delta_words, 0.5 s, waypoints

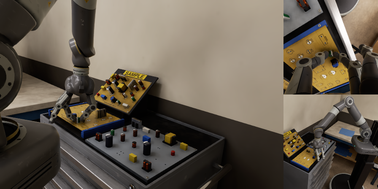R -240 335 849, -7 100 -2, -96 -8 -25, 10, tips 0 -18 175, 30 95 176, 0 15 178, -30 95 176. Base. Camera 378, 1 26 97, 100 -5 0

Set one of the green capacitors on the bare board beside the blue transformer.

R right 1 down 2 tipaway 0 open 14t500492500i500518490m500506500r500521488 B500500500
